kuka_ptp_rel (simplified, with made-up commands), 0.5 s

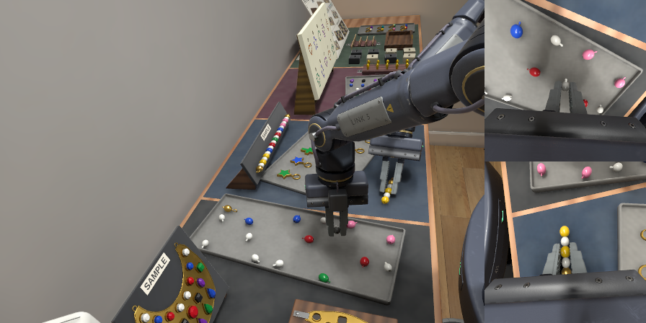R joints 38 35 57 125 -26 35 -57, 350 -48 857, -3 57 -82, 100 5 0, 15. L joints -17 22 -2 109 -24 59 -35, 403 159 889, -3 4 -100, -91 -42 1, 12. Torso joints 427. Base. Camera 205 719 1440, 49 -69 -53, -85 -50 -14

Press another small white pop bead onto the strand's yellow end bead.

R: GRIP(0.0)
L: PTP_REL {A1 -9.03, A2 3.12, A3 7.67, A4 3.37, A5 -0.11, A6 -2.29, A7 0.91}
L: GRIP(0.0)
